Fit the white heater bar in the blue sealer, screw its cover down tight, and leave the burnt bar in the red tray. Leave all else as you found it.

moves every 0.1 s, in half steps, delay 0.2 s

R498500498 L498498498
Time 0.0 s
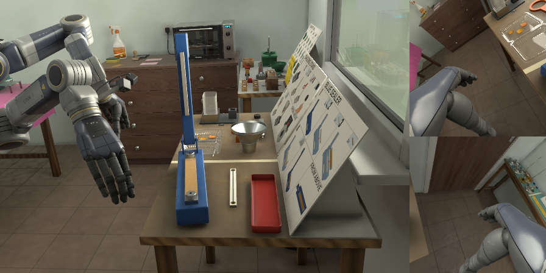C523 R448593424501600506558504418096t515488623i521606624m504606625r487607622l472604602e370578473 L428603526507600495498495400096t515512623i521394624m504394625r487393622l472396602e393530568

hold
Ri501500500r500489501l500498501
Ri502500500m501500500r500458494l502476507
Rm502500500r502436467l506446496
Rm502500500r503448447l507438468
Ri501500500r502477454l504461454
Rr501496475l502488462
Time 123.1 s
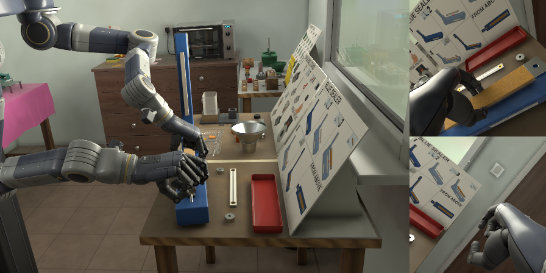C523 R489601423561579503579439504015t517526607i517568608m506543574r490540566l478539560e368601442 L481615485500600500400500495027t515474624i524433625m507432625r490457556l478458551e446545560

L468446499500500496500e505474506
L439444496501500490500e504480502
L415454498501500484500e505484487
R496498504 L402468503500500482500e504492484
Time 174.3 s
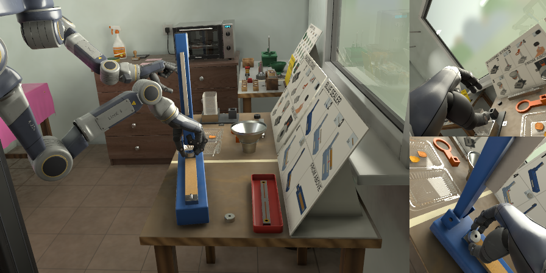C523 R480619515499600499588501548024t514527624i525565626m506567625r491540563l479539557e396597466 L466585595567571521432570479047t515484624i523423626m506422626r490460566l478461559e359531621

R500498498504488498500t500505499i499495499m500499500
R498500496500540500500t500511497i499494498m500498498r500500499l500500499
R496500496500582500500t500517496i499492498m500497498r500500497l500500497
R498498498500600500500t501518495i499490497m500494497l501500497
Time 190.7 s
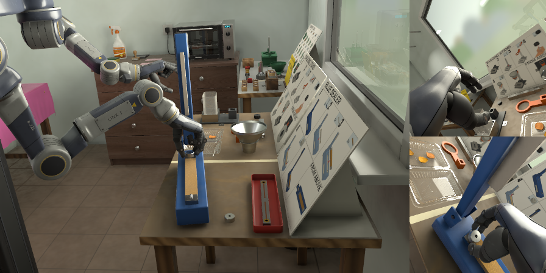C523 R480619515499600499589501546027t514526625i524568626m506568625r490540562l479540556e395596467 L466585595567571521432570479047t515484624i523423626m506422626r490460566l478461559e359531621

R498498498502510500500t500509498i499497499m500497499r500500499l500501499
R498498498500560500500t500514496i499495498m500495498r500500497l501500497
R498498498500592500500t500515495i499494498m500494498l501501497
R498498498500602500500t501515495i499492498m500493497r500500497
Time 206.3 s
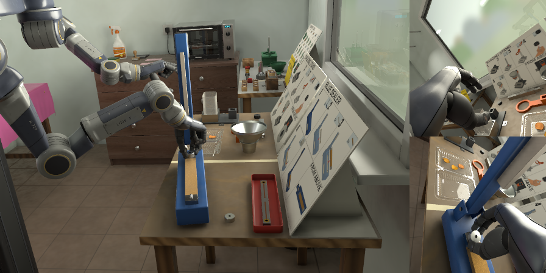C523 R480620515499600500570501571019t514530625i524564625m506564626r490540565l479539558e397596467 L467586595567571521432570479047t515484624i523423626m506422626r490460566l478461559e359531621

R502498498500606500500t507510497m500493497r500500497l500500497
R500496500500604500500t508511497i499495499r500500497l500500498
R498496500498572498500t508513497m500494498r500500497l500500498
Rt509514497i499494499m500497499l500501498
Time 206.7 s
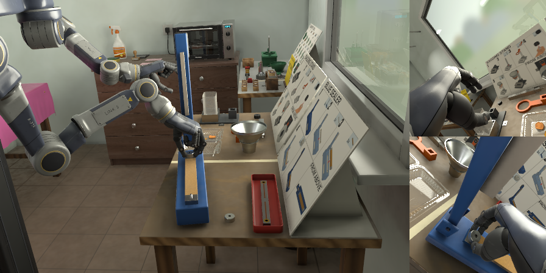C523 R480620515499600501600501500018t509531624i524564625m506564625r490540561l479539555e393595473 L466586595567571521432570479047t515484624i523423626m506422626r490460566l478461559e359531621

R498496502500504500500r500501498
Rt511513497m500496499
R498498498500500500500i498493498r500501498l500501499
hold
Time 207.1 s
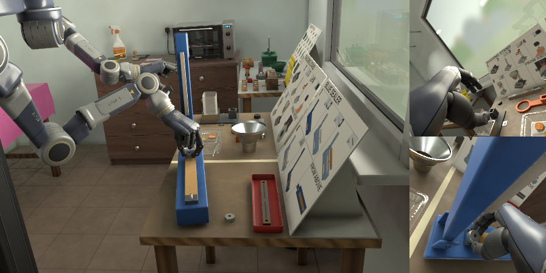C523 R480620515500600500595500469016t509532624i524564626m506563625r491540558l479540552e394592478 L466586595567571521432570479047t515484624i523423626m506422626r490460566l478461559e359531621

hold
Rt511513496m499496498r499501499l500501499
R498498498
hold
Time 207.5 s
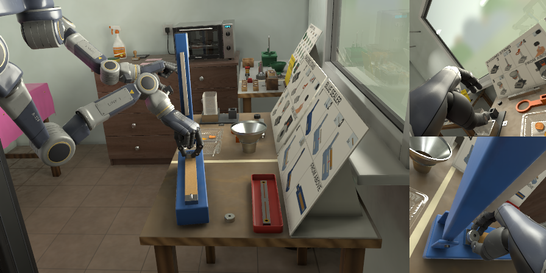C523 R480620515500600499595499469016t510532624i524564626m507562625r491541557l479541552e394592478 L466586595567571521432570478047t515484624i523423626m506422626r490460566l478461559e359531621

Rt511513496m500497499r500502499
hold
hold
R500498502500496500500t506507499i499495499m500498500r499500500
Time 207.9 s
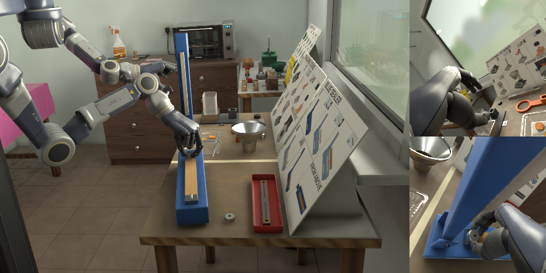C523 R480620515500600499595500469016t511532624i524565626m506562624r490543556l478542551e394592478 L466586595567571521432570479047t515484624i523423626m506422626r490460566l478461559e359531621

R500498504502492500500t500501500i500499500m500499500r500499500
R500496504502480500500t500499500i500502500m500501500
R500498502500470500500t500498500i500503500m500503500
R498498502500464500500t501497500i500504500m500504500
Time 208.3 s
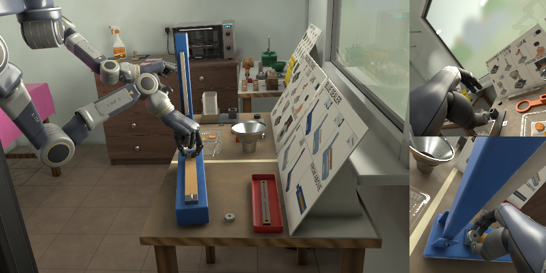C523 R480620515500600500597500474018t510531624i524565626m506562625r490543556l478542551e393592477 L466585595567571521432570479047t515484624i523423626m506422626r490460566l478461559e359531621

R498498500500464500500t502494500i500506500m500507500r500499502l500499501
R498500496500464500500t504494500i500504500m500507500r500497503l500499503
R498500496502466502500t504506500i500494499m500496500r500498510l501498509
R498500498502472500500t503507500i500494500m500496500
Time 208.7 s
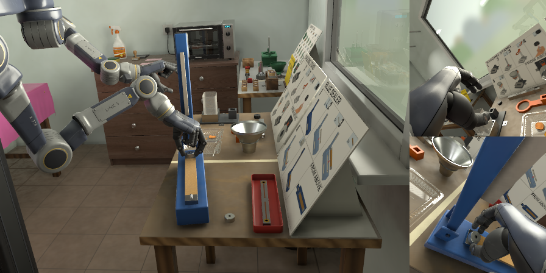C523 R480619516501600499600499497026t511527624i524569626m506567625r490542556l478541551e393595473 L466586596567571521432570478047t515484624i523423626m506422626r490460566l478461559e359531621

R498498496500480500500t502506500i500494500
R498498498500490500500t501500500i500495500m500495500
R500498498500500500500i500494500m501500500
R500500498500514500500i500496500
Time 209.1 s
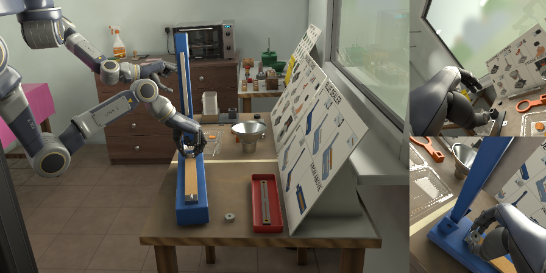C523 R480619515500600500598500520021t515529625i524565626m506566625r490540566l479539560e393596470 L466586595567571521432570479047t515484624i523423626m506422626r490460566l478461559e359531621

R498500498500528500500t501510498i499497499m500498499r500500499l500500499
R496500498500532500500t501517495i498495497m499494497r500500497l500500497
R498500496500534500500t502512497i499497498m499495498
R500498496500534500500t503512497i499495498m500494498r500500497
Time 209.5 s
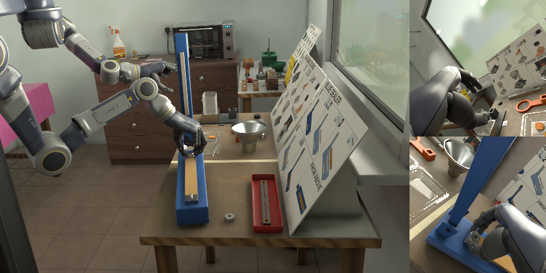C523 R480619516500600500600500506019t514529625i524562626m506565625r490540566l479539559e393595471 L466586596567571521432570478047t515484624i523423626m506422626r490460566l478461559e359531621

R500498496500534500500t504513496i499493498m500493498r500500497l501501498
R500498496500534500500t505516495m500492497l501501498
R500498496500532500500t506518495i498492498m499491497r500500497l501501498
R498498496500520500500t507520493i497491497m499490496r500500497l500500498
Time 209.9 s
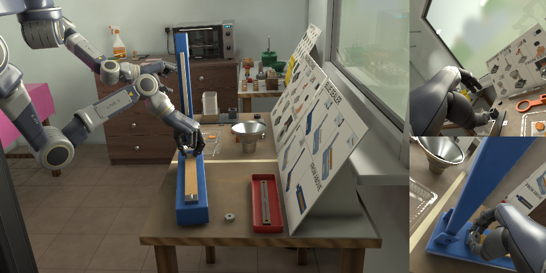C523 R480619516500600500598500480018t512530624i525562625m506565625r490540562l479540556e394594475 L466586596567571521432570478047t515484624i523423626m506422626r490460566l478461559e359531621

Rt507521493m499489496l500500498
Rr500501497l500500498
Rt507520493i498490497l500501498
Rt505515495i498492497m500492497r500501499l500500499
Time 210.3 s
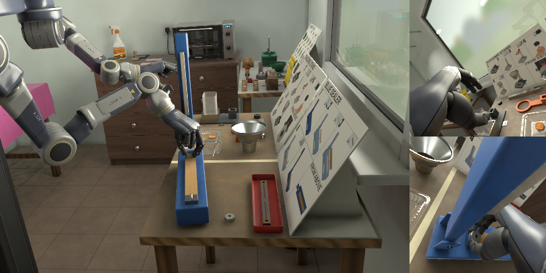C523 R480619516500600500595500469017t513531624i524562625m506564625r490540559l479540553e394592478 L466586596567571521432570478047t515484624i523423626m506422626r490460566l478461559e359531621

R500498496500496500500t501505499i499497499m500498499r500500501
R500498496500492500500t500499500i500501500m500501500r500499501l500499501
R498498496500480500500t500498500i500502500m500503500r500499501
R498498496500468500500t500498500i500503500m500504500e491510485
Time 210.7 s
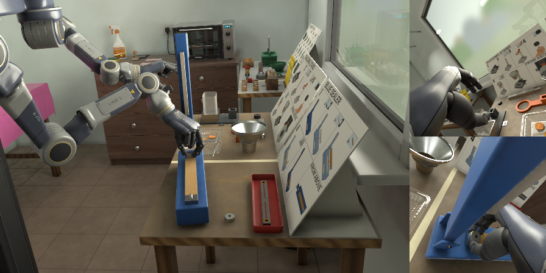C523 R480619516500600500596500471019t513530624i524563625m505564625r490541558l478541552e394592478 L466586595567571521432570478047t515484624i523423626m506422626r490460566l478461559e359531621

R498500498500464500500t500497500i500504500m500505500
R498500498500464500500t501495500i500506500r500500502l500500502
R498498498500464500500r499501505
R498498498502466500500t502506500i499495500m501496500r500500507l501499506
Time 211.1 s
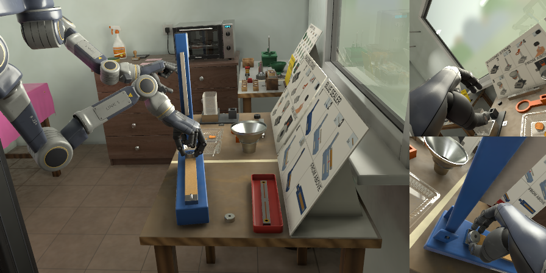C523 R480620515500600500600500494026t513527624i524567625m506569625r491540558l478540553e393594474 L466586595567571521432570479047t515484624i523423626m506422626r490460566l478461559e359531621

R498500498502472500500t501506500i499495500r500500506
R498498498500480498500
R500498498500490498500t500504500i500495500m500495500
R500498498500500500500t500499500m500495500
